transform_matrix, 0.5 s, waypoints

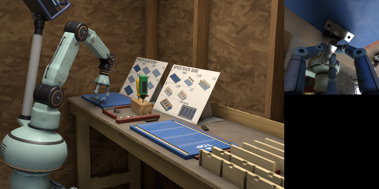R 324 224 55, -26 -5 -96, 17 -99 0, 18, tips 0 -20 146, 12 9 145, -12 10 145. Base. Camera -548 -1992 548, 46 87 -19, 88 -47 0
matrix: 0.949 0.170 -0.265 0.324 0.163 -0.985 -0.048 0.224 -0.269 0.002 -0.963 0.055; gripper: 0.018; thumb: 0.000 -0.020 0.146; index: 0.012 0.009 0.145; middle: -0.012 0.010 0.145
base: 0.000 0.000 0.000

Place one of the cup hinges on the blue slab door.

matrix: 0.992 0.052 -0.118 0.317 0.052 -0.999 -0.001 0.228 -0.118 -0.005 -0.993 0.059; gripper: 0.003; thumb: 0.000 -0.009 0.141; index: 0.009 0.002 0.142; middle: -0.010 0.001 0.142
